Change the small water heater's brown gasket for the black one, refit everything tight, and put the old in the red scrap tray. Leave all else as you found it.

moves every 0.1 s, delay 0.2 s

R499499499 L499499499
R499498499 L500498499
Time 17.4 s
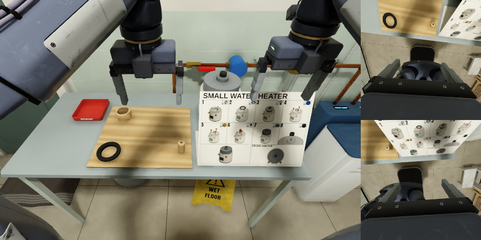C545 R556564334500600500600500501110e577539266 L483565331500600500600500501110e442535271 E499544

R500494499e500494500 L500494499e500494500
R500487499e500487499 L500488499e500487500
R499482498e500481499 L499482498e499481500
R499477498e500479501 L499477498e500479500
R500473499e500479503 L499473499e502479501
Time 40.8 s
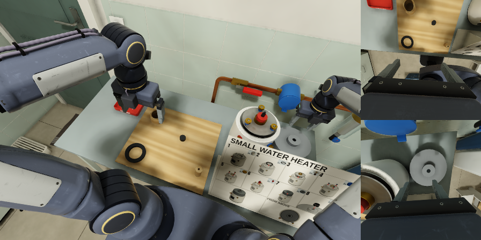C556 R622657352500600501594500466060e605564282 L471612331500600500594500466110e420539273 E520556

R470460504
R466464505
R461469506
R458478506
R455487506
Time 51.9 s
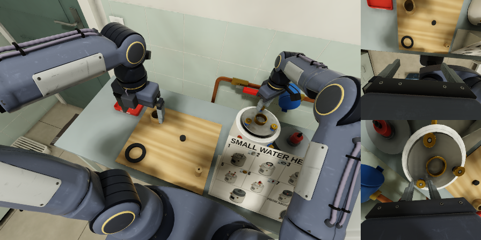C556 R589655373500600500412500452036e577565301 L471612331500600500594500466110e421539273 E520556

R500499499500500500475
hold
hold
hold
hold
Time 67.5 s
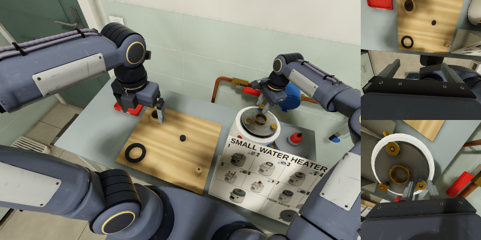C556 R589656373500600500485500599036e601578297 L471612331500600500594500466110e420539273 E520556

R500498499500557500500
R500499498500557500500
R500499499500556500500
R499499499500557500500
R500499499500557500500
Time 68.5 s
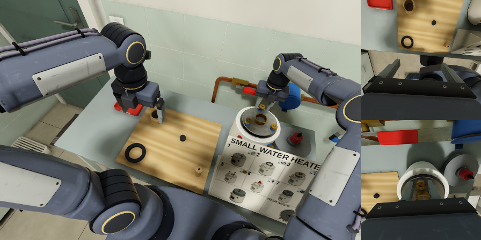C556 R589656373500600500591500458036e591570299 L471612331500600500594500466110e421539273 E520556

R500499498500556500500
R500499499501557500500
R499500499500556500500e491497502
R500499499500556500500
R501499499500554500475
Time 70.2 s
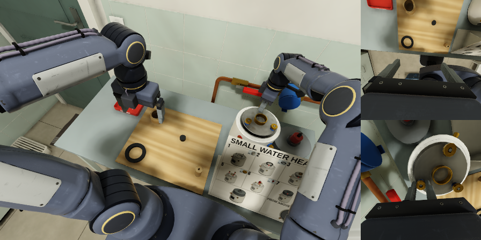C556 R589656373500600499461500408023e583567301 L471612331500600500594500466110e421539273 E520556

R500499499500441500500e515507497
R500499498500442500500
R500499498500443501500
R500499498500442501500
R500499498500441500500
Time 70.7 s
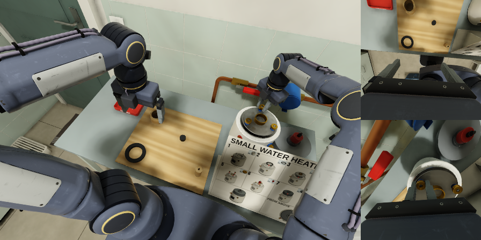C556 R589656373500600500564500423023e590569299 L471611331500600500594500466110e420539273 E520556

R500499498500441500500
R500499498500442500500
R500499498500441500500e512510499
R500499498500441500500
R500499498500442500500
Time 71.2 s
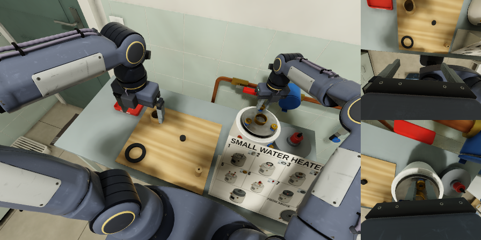C556 R589656373500600500599500512023e594572298 L471611331500600500594500466110e420539273 E520556

R500499498500441500500
R500499498500441500500
R501499498500442500500
R501499498500441500500
R501499499500442500500e508511500
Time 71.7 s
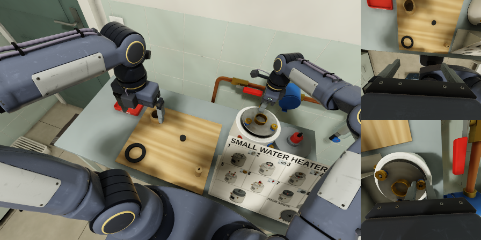C556 R588655373500600500523500597023e600576297 L471611331500600500594500466110e420539273 E520556

R501499499500442500500
R501499499500441500500
R501499499500447500500
R501498499500466500500
R500497499500488500500
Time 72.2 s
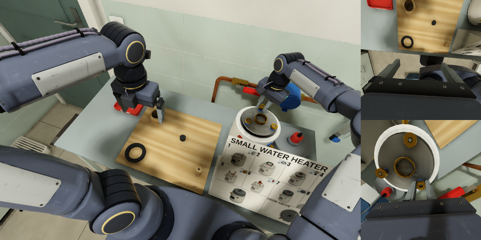C556 R588655373500600500431500573023e603580297 L471611331500600500594500466110e420539273 E520556

R500497499
hold
hold
hold
R500492499
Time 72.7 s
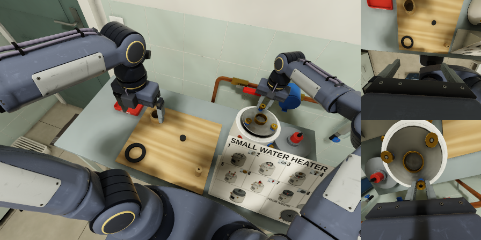C556 R589654373500600500413500549023e603581297 L471611331500600500594500466110e420539273 E520556

R499484499500501500500
R494480499500508500500e497494499
R485480499500517500500
R471487501500525500500
R458497501500531500500
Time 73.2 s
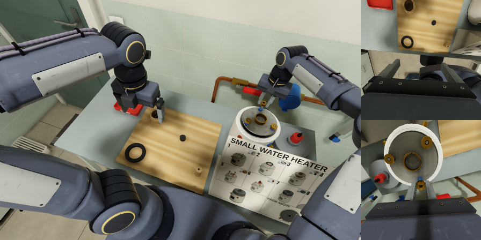C556 R587648373500600500417500556023e603579296 L471611331500600500594500466110e420539273 E520556

R452506501500534499500
R451512502500536500500
R453520502500537500500
R458526501500536500500
R461532500501537500500e479511516
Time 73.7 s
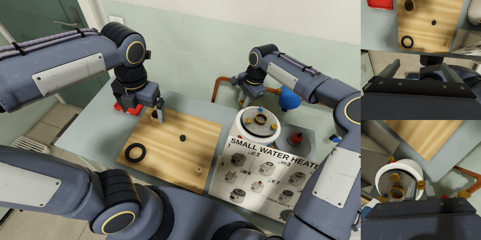C556 R564650374500600500464500593023e592575302 L471611331500600500594500466110e421539273 E520556

R465535500501537500500
R466539500500537500500
R468539501500537500500
R470539501501537501500
R471541500501537500500
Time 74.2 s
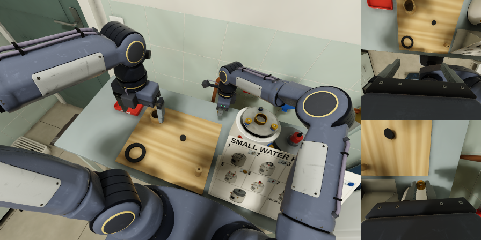C556 R544670375501600499532500595023e579580310 L471611331500600500594500466110e421539273 E520556

R474542500500536500500
R476542500500535500500
R484539500501529500500
R492532500501520500500
R498520499501510501500
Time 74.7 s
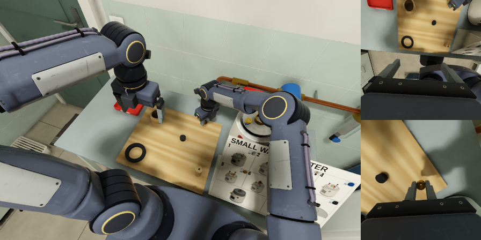C556 R529695376501600499586500551023e562594319 L471611331500600500594500466110e421539273 E520556

R500512499
R501505499
R500501499500500500500
hold
hold
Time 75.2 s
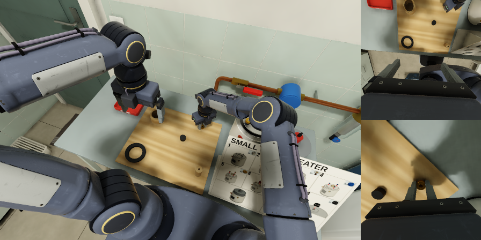C556 R528701376500600500591500542023e561598320 L471611331500600500594500466110e421539273 E520556

R500500498500500500514
R500500498500500500513
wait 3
R501499499
R501494499e504500500
R501484499
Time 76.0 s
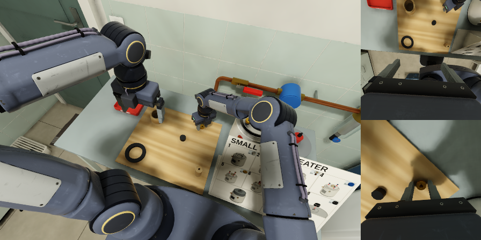C556 R528701376500600500591500542036e561598320 L471611331500600500594500466110e421539273 E520556

R501471499500511500500
R501457499500530500500
R503448498500544500500
R505445497500549500500
R508446495500549500500
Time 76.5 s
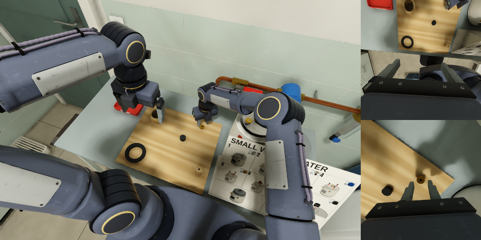C556 R528690376500600500597500523036e562590318 L471611331500600500594500466110e421539273 E520556

R511445494500550500500
R515448491500549500500e505466481
R519448490500549500500
R524452488499548501500
R527456486499548501500
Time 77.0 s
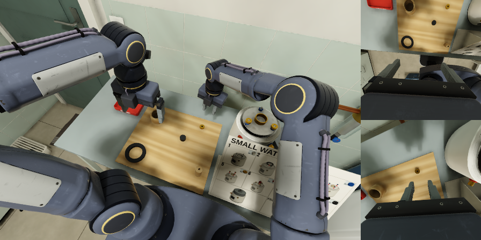C556 R533661373500600501576500435036e562569308 L471611331500600500594500466110e421539273 E520556

R533459483500550500500
R538467480500549499500
R543477478500550500500
R545491477500548500500
R545503478499546500500
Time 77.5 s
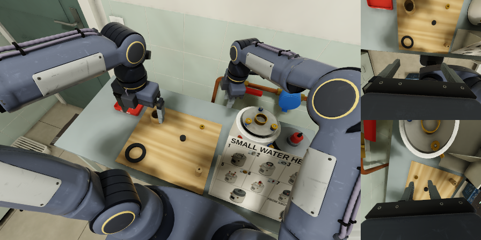C556 R549638366500600500494500400036e566552293 L471612331500600500594500466110e421539273 E520556

R538513481499542500500
R526520487500533500500
R512524493500521500500e503504505
R503520497500511499500e502506507
R500509499e500503504
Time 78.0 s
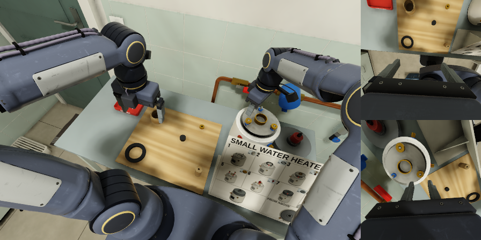C556 R569641356499600500424499435036e570547286 L471611331500600500594500466110e421539273 E520556

hold
hold
hold
R500510499
R500520498
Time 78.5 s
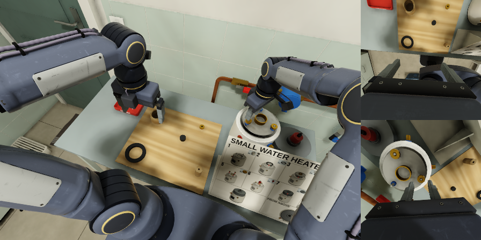C556 R570646355500600500418500442036e571548287 L471612331500600500594500466110e421539273 E520556

R500522497
R500518498
R500511499
R500505499
hold
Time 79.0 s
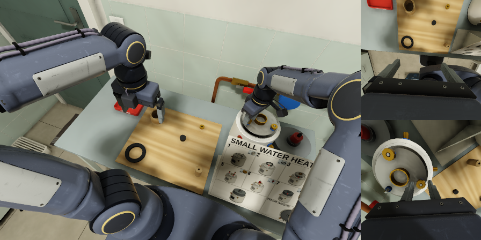C556 R570656355500600499418500442036e570551291 L471612331500600500594500466110e421539273 E520556

hold
R501499499500500500475
hold
hold
hold
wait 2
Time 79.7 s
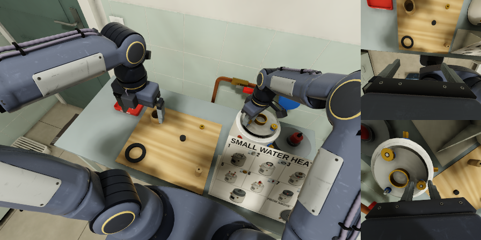C556 R571656355500600500418500442029e571552292 L471612331500600500594500466110e421539273 E520556

hold
hold
R500499499501476500500
R500499499501451500500
R501499499500442501500
R500499499499441500500
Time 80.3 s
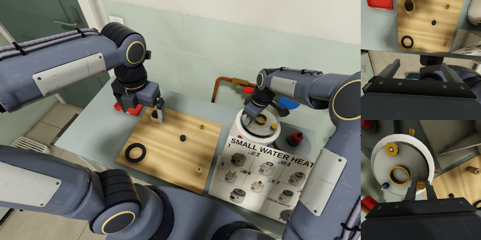C556 R570656355500600500435501424024e572552291 L471612331500600500594500466110e421539273 E520556

R500499499500441500500
R500499499500441500500e521508499
R500499499500442500500
R500499499500441500500
R500499498500441500500
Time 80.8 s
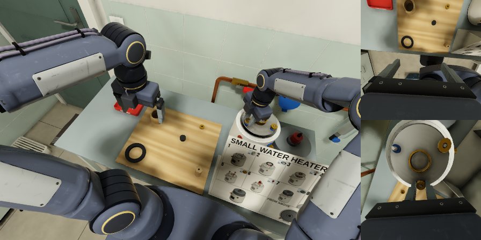C556 R570656355500600500548500412023e584555290 L471612331500600500594500466110e421539273 E520556

R500499498500441500500
R500499498499441500500
R501499498499441500500
R501499498500441500500
R501499498500442500500e516512500
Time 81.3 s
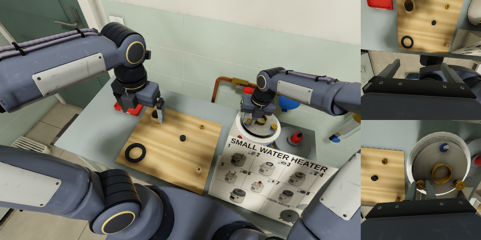C556 R570656355500600500600500504023e591559289 L471612331500600500594500466110e421539273 E520556

R501499498500442500500
R501499498500441500500
R501499498500442500500
R501499499500443500500
R501499499500441500500e513513501
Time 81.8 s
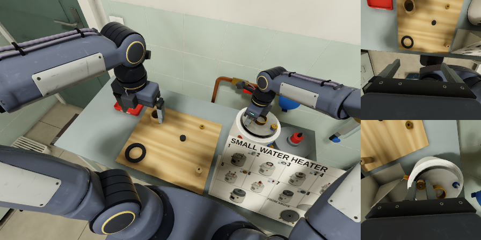C556 R570656355500600500552500586023e598564289 L471611331500600500594500466110e421539273 E520556

R501499499500440500500
R501499499500441500500
R501499499500446500514
R501499499500466500513
R501499499500488500500
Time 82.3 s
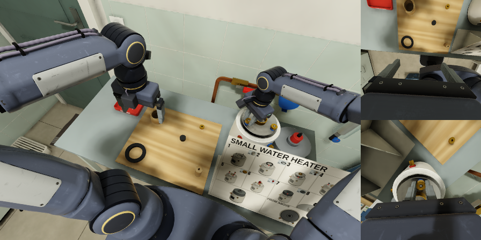C556 R570656355500600500447500585023e604570289 L471612331500600500594500466110e421539273 E520556

hold
hold
hold
R499500499500505500500
R499500499500524500500e498498500
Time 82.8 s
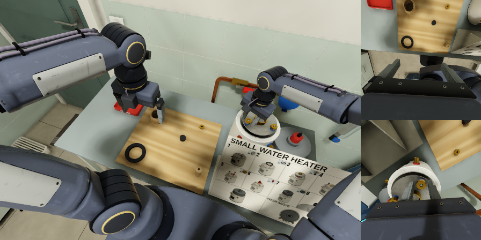C556 R570656355500600500431500572036e605572289 L471612331500600500594500466110e421539273 E520556

R500499499500545500500
R500499499500554500500
R499499499500556499500
R500499499500557499500e490490500
R500500499500558500500
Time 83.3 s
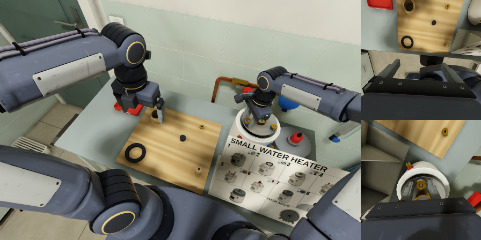C556 R570656355500600500501500600036e601567290 L471612331500600500594500466110e421539273 E520556

R500500499500558500500
R500499499500557500500
R500499499501556500500
R500499498500557500500
R500499498500557500500e489493501
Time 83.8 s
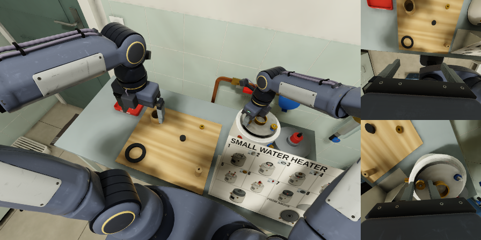C556 R570656355500600500583500555036e596563290 L471612331500600500594500466110e421539273 E520556

R500499499500557500500
R500499499500555500500
R500499499500556500500
R500499499500557500500
R500499499500556500500
